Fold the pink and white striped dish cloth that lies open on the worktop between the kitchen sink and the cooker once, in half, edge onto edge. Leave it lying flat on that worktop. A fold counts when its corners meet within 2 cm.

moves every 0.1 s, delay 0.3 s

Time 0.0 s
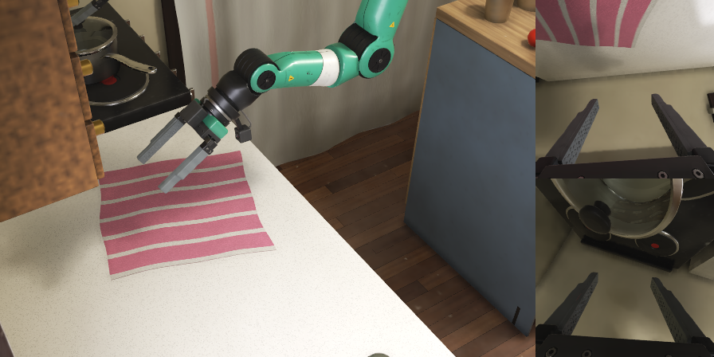C541 R381693613417554484536529411080e490673634 L450699483428554457552500414080e546673541

hold
B499504497
B497514489
B493529477
B490543465
B488554456
B488561451
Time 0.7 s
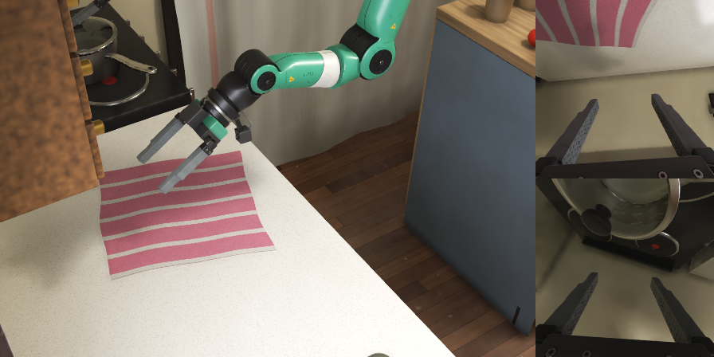C541 R383693614417554486535529411080e492673634 L449699483427554458550500413080e546673540

B487565448
B487564449
B488559452
B490550460
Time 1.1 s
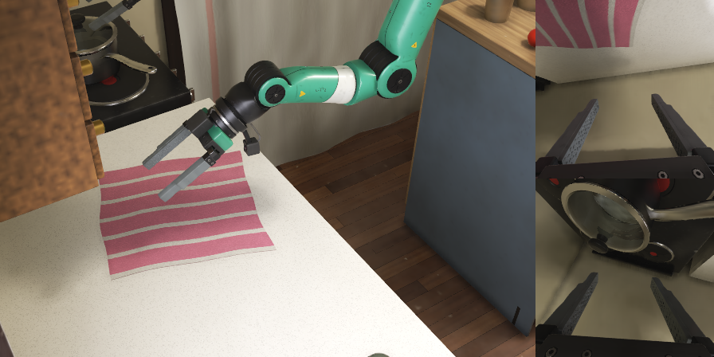C541 R402693616416554496524529407080e510673624 L451699478423554467539500408080e554673525

B492538469
B495524481
hold
hold
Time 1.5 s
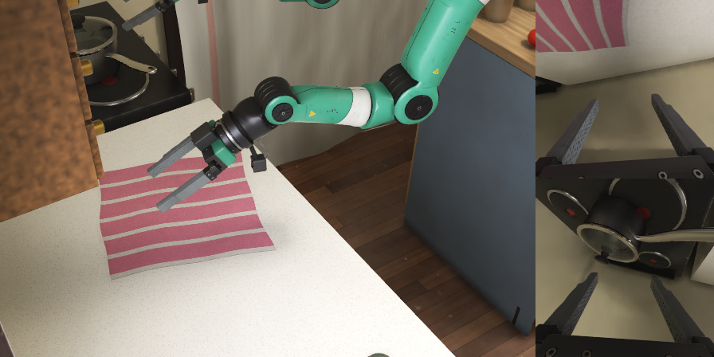C541 R420693616416554506512529405080e530673610 L452699473419554477528500404080e560673506

hold
hold
hold
hold
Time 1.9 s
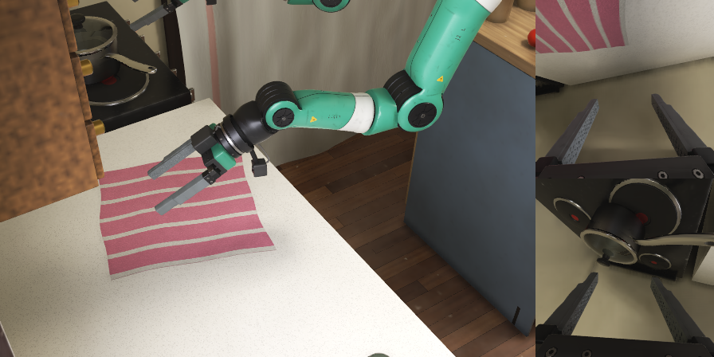C541 R424693616416554508509529405080e534673605 L452699472419554479525500403080e561673500

R504499496503502504494 L503498501495499504494
R508497492506503509488 L505495503490498509488
R513496487510503514500 L509493505485498514500
R516495483512502517493 L512492507481500518493
R519494479514499520500 L514490509478503520500
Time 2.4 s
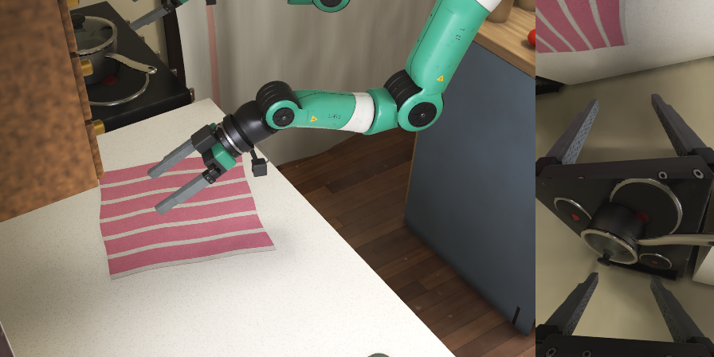C541 R424693616416553509508530405072e534673605 L452699472418553478526499403073e561673501

R522494475515496521494 L516491512476507521494
R524496471516491522500 L517492516476512520500
R525498468516486521494 L518494518476516519494
R522500470513484517500 L516495516480515515500
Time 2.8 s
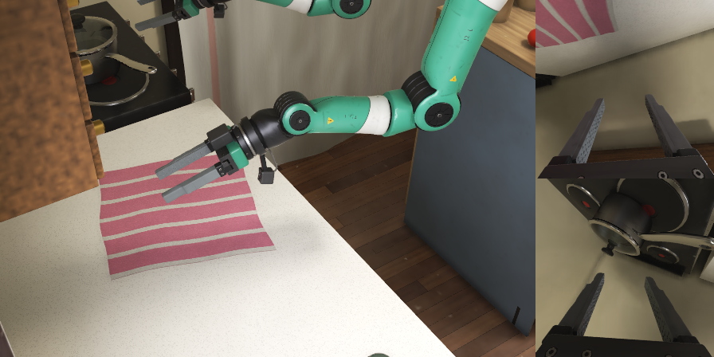C541 R428691611408536517500542409056e544676603 L456697474411533469528485405056e570676504

R519502474510485512500 L513498514485514510500
R515503479507487509500 L510500513490513506500
R512503483506489507500 L508502511492512504500
R512504485506489506500 L508503511493512502500
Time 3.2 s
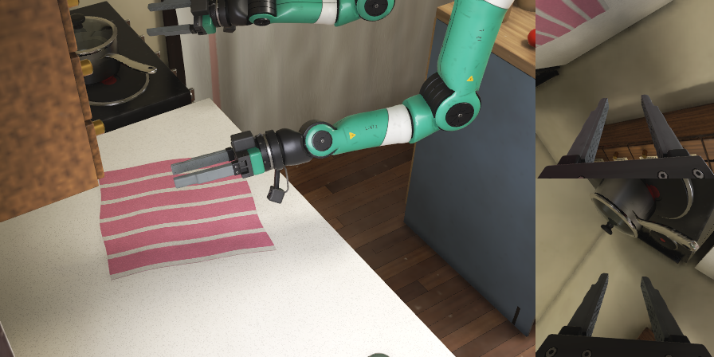C541 R435691603402515509501556417049e556677603 L461695478403509477519467407049e579677505

R511502486505490506494 L508503510493511502494
R511502486505489505500 L508503509493511501500
R511504485504488503500 L508504509493511500500
R512506484504488501500 L508505508494511499500
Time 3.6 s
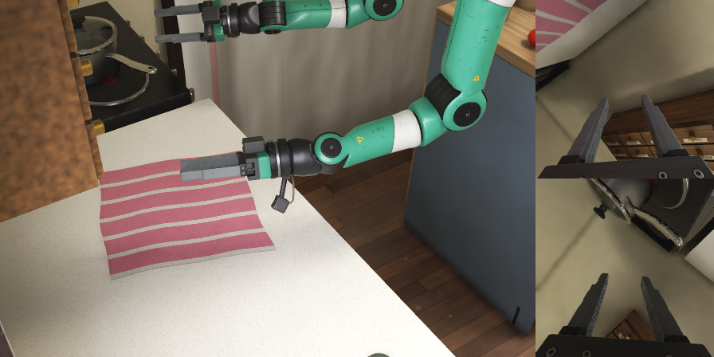C541 R439691597400507498506561421049e561677603 L463695481401503488510460409049e581677506

R512508484504487500500 L509505508494511499500
R513508484505487499494 L509505509494512499493
R516510479506482499500 L511507512492516497500
R523515471508475496493 L516513517489522492494
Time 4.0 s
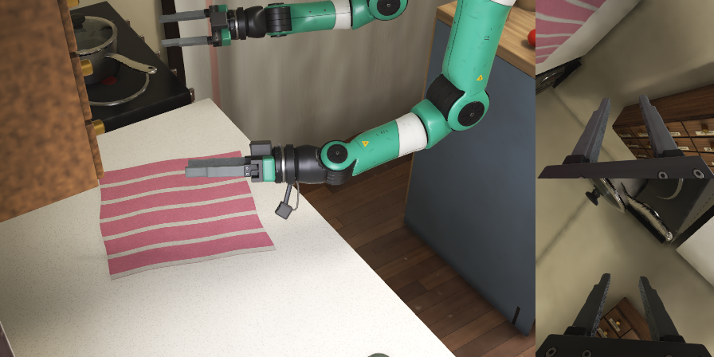C541 R443692593401503487512565425043e563677603 L466696484400502499500454411043e582677506

R530522463511468491500 L521519521486528486500
R535529459514463485497 L525526523484532479497
R538535459517462478500 L527532522482532473500
R539539462521462473500 L529535520480531468500
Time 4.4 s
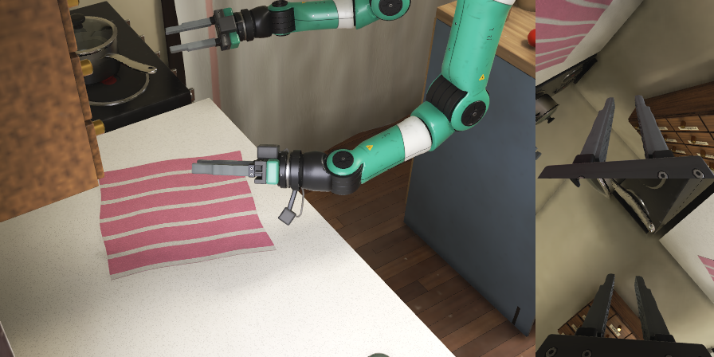C541 R447695587405506469526569433030e565677603 L469698488401506515484446417030e582677505

R539541466525464468500 L530537517479527464500
R538542471528466465500 L530537514479524461500
R536540475530470464500 L528535511479520460500
R534538480531473464500 L526533509479517461500
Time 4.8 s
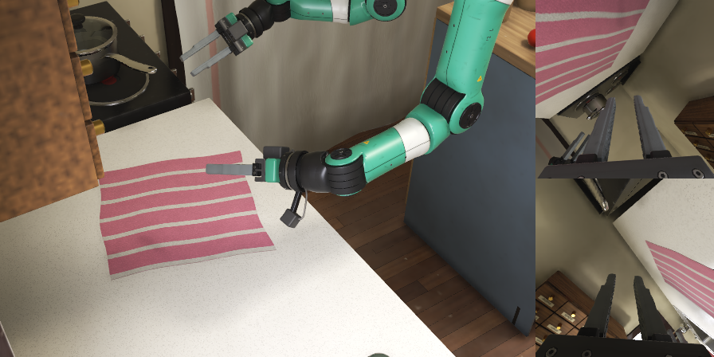C541 R458705574427531439561569462027e564677602 L477707495416535542446442439027e579677503

R531533483531478465500 L524529507481514462500
R528529487530482467500 L522526506483510465500
R521520491525487474500 L517519504487507472500
R514512495516492483500 L511512502491504482500
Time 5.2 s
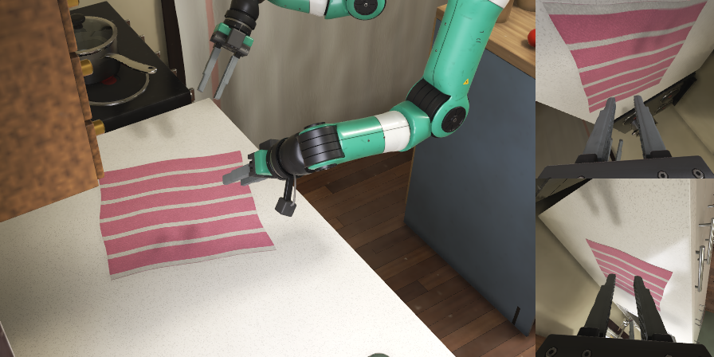C541 R469717566465569437588547503027e552677604 L485717499447572545416460464027e572676499

hold
hold
hold
hold
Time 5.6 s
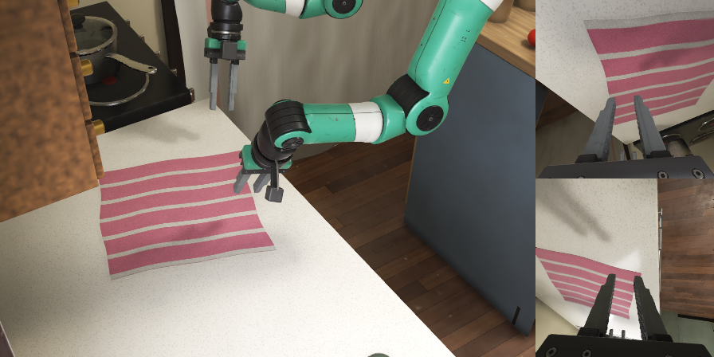C541 R475723564493588454595520523027e539674601 L490723500473589537405481475027e563673498

hold
B504500500
B513503500
B526507501
L499499499 B539511501
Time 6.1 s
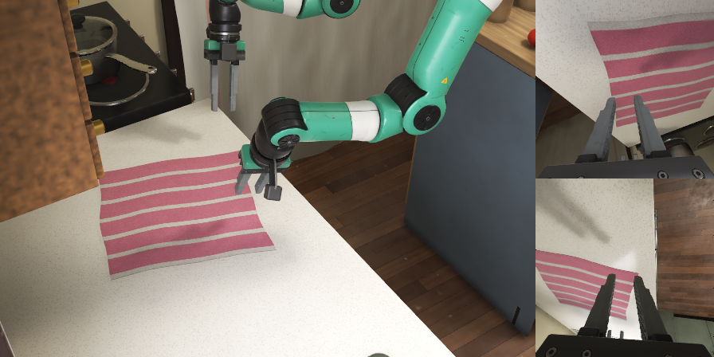C541 R476723564495589455595518524027e537674600 L490723500474589537405483475027e562673498

B550513502
B559515501
B565517502
B567517502
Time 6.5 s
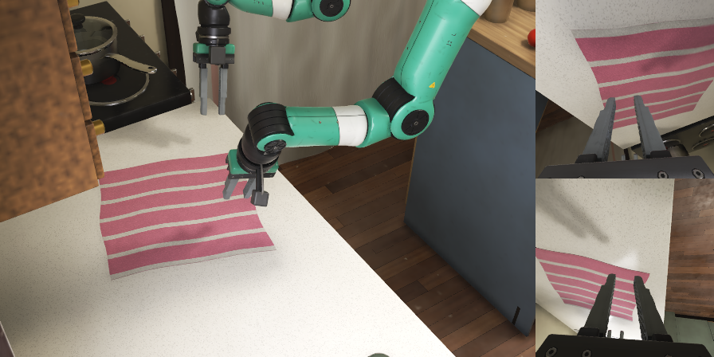C541 R468723559495589455595518525027e530674596 L483723496474589537405483475027e554673493

B566517502
B563516501
B557515501
B548513501
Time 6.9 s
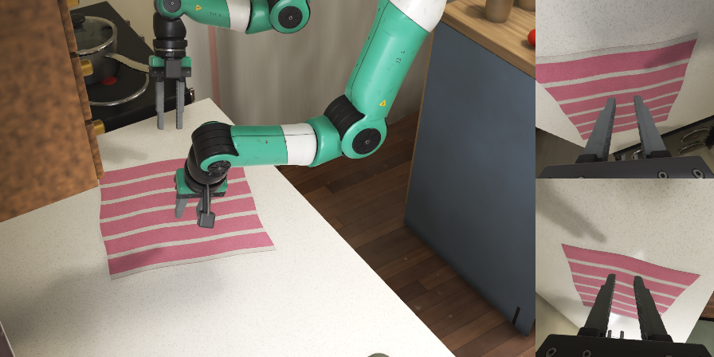C541 R446723546495589455595518525027e507674583 L461723483474589536405483475027e532673481

B536510501
B523506501
B510502501
hold
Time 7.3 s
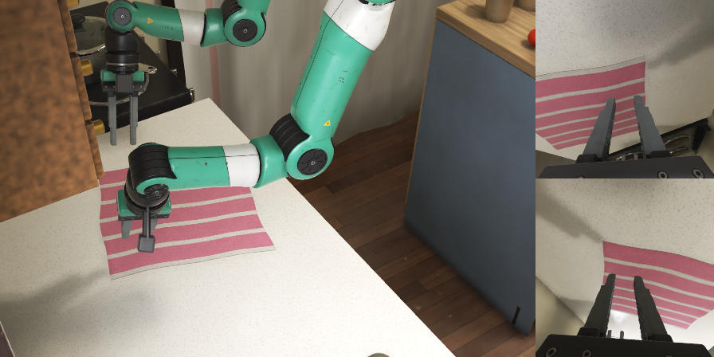C541 R425723534495589455595518525027e486674571 L440723471474589536405483474027e511673469

hold
hold
hold
hold
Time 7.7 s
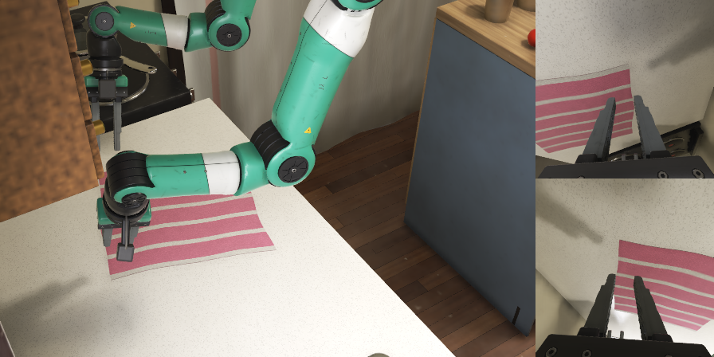C541 R419723531496589455595518526027e480674568 L435723467474589536405483474027e506673466

R496509499501500497500 L496509499501500497500
R491519498502501493500 L492519498502501493500
R484530497503501488500 L486530497503502489500
R481537497504502486500 L484537496504502487500
R483538498504502488500 L486538497503502488500
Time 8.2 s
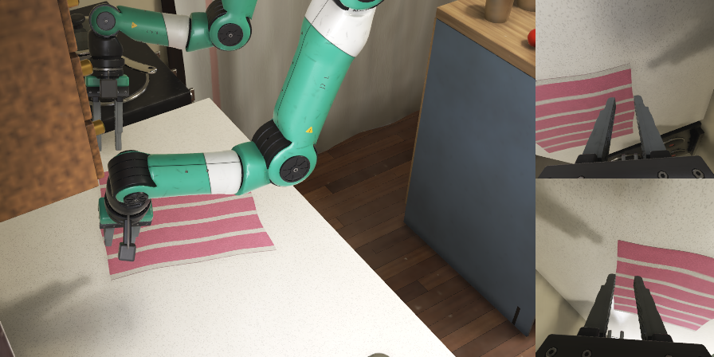C541 R420724531496589455595517526027e480674568 L435724468474589536405483474027e506673466

R488535499503501491500 L491535497502501491500
R495527500 L496528499
R498520500 L499520499
L500512500
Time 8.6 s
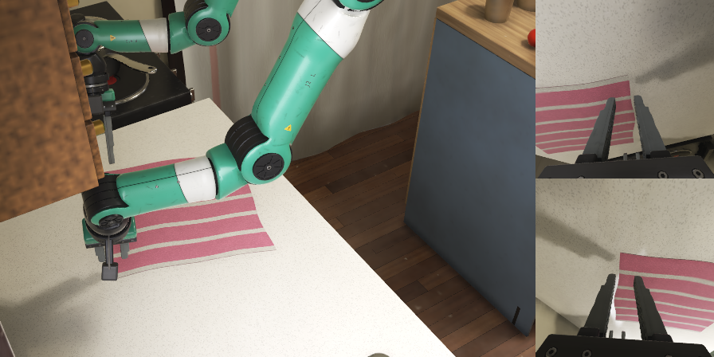C541 R414733530506590458597505525027e469669566 L430733466485590540403495475027e495668462

R500506500
hold
hold
hold
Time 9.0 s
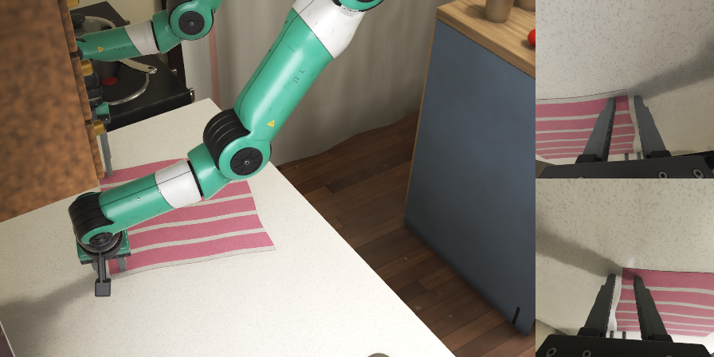C541 R413740530511591459597500525027e462665565 L429740466490591541403500476027e489664460

hold
R502502500 L501502500
R503501501500500500493 L502502500500500500492
R504501501 L504502501
R505501501500500500487 L505502501500500500486
R506501501 L506502501
R506501502500500501493 L506502502500500500493
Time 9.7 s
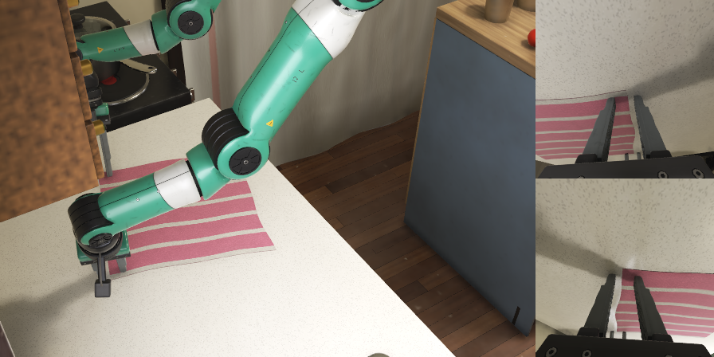C541 R413740530511591459597500524026e462665565 L429740466490591541403500476028e488664460

R506501502500500500493 L507503502
R505502502 L505503501500500500495
R505502501501501500495 L506503501
hold
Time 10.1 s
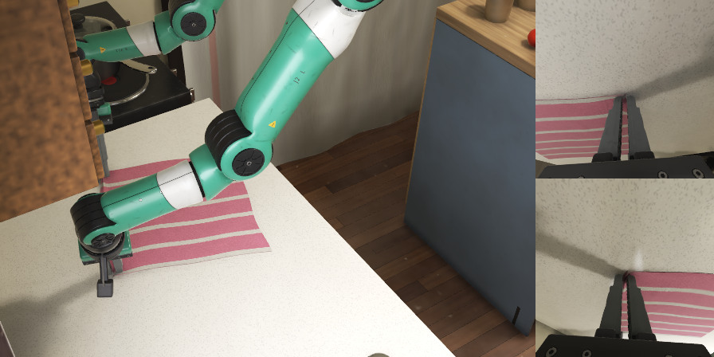C541 R414740530511590459597500525004e464666565 L430740466490590541403500476004e490665460

R504502501
L505503501
hold
hold
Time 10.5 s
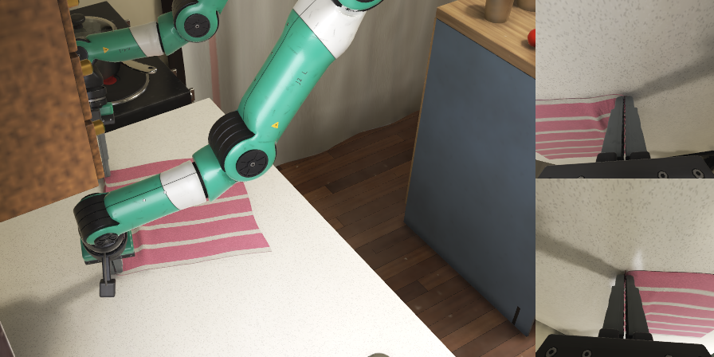C541 R415740530510591459597500524002e466667566 L431740466489590541403499476002e491665461

hold
hold
R507495502500499500500 L508496502499500500500
R513487504500499502500 L513489504499500501500
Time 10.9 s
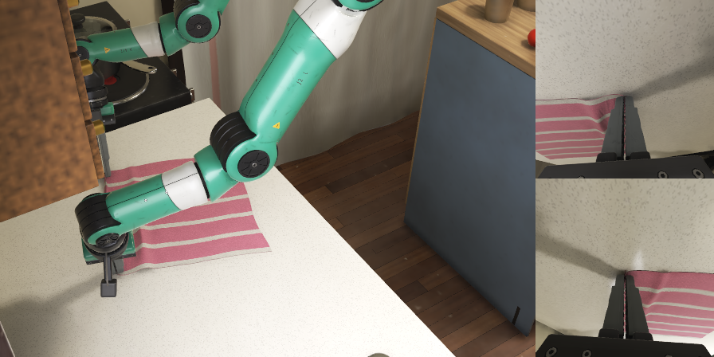C541 R415740530510591459597501524002e466668566 L431740466489590542403499476002e491666461

R521477506499500504500 L522478506498500504500
R528468507498500506500 L528468508498500506500
R537462509498500507500 L537462509498500507500
R544459511498500507500 L544459511498500507500
R550459512498500508500 L550459512498500507500
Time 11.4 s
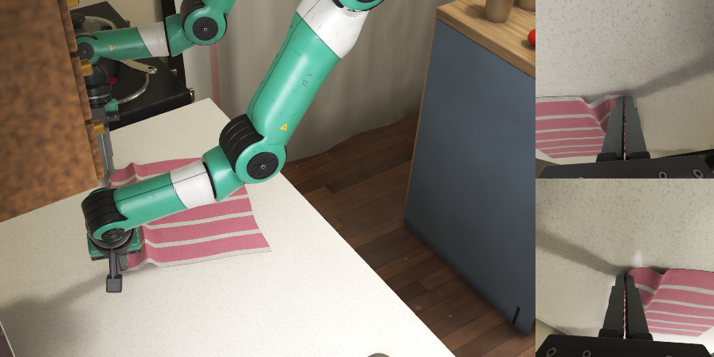C541 R418738531508591459597502524002e470670566 L434738467488591540403498476002e496669462

R554462513498500507500 L554462514498500507500
R557468514498500506500 L558468515499501506500
R559475514498500505500 L559474515499501505500
R556483514 L557483514
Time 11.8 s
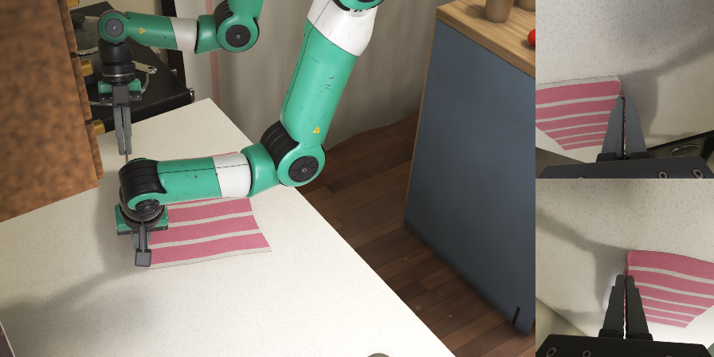C541 R429727534501590457597510524002e487675569 L445727470481591538403490476002e512675468

R551491512 L551491513500500502500
R536496508 L536496510
R521499505 L521499506
hold
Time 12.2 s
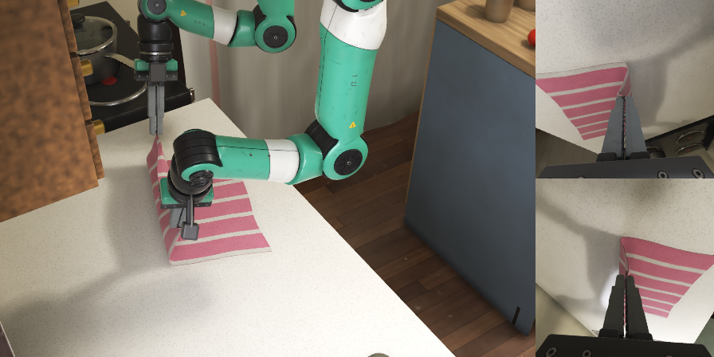C541 R445718538495589456596516523002e505677572 L462718474476590537404484477002e529677475

hold
L501500500
R500500500
R501500500 L501500500
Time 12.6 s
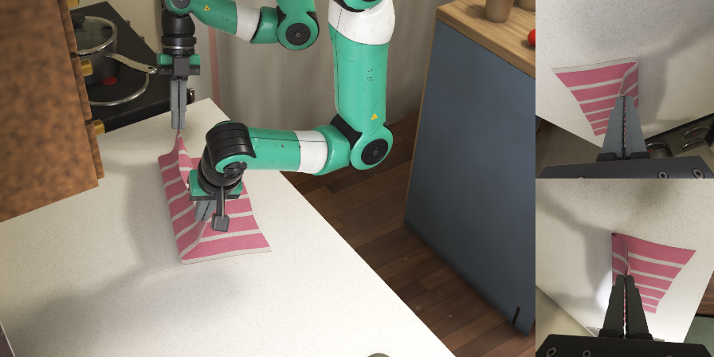C541 R454717540495589455596517523002e515676572 L471717477475590537404483476002e537676480

R508503502 L509503501
R519507504500500501500 L520507504
R533514507 L534514506500500501500
R544521508500499502500 L545520508
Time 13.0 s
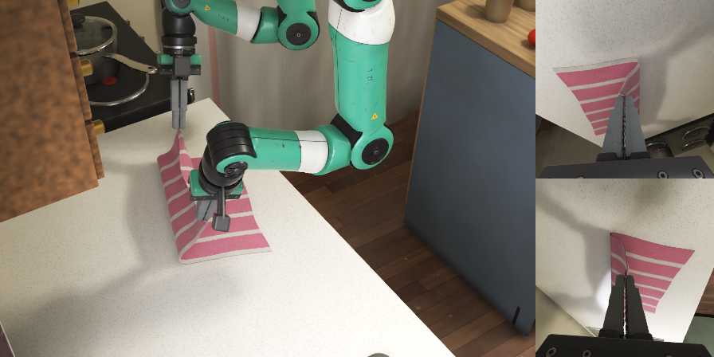C541 R455717540495589455596517523002e515676572 L471717477475590537404483476002e537676480

R551528509500499502500 L551527509500500502500
R553532510500499503500 L554531509499500502500
R549533509 L549532509499500502500
R542532509500500502500 L542531509499500502500
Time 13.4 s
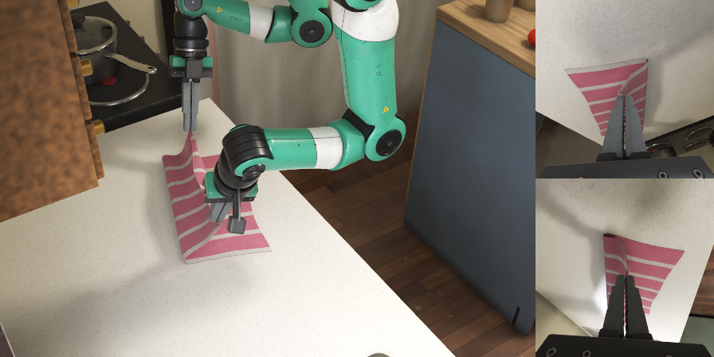C541 R462720542495589455596517523002e524674572 L478720478475589537404483476002e544675485

R532531507500500502500 L531531507
R523531505 L523531506
R514525503 L515525503
L508516502
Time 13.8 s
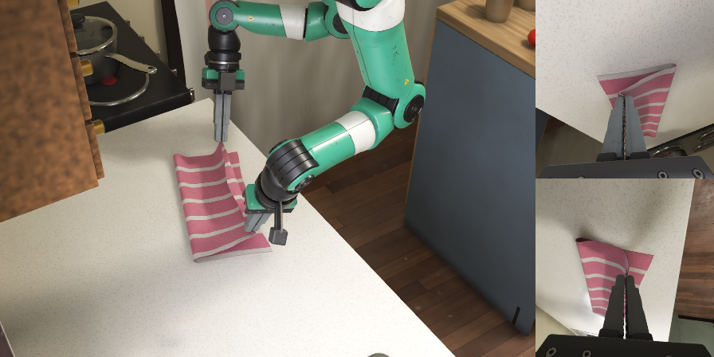C541 R477730544493589455595520524002e540667568 L493730481473589537405480476002e553669499

hold
hold
hold
hold
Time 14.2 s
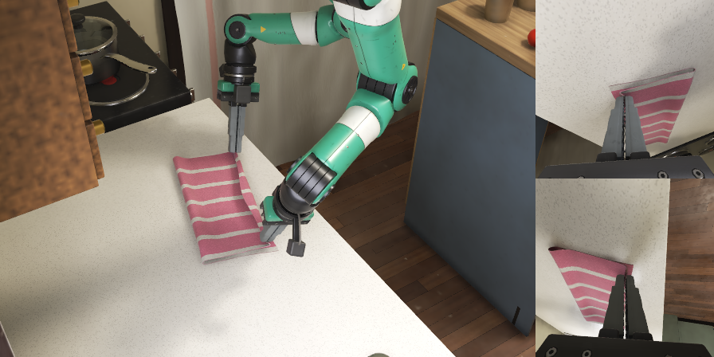C541 R482738546492589454595521524002e543665562 L499737482472589537405480477002e550667506

R500500500 L503499500
L506499500
L508499500
L508501501
hold
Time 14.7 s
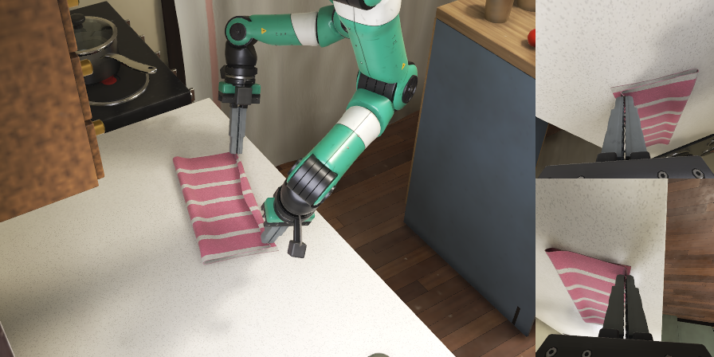C541 R483738546492589455595521524002e543665562 L499738482472589536405480477002e551667506

hold
L502500500
hold
hold
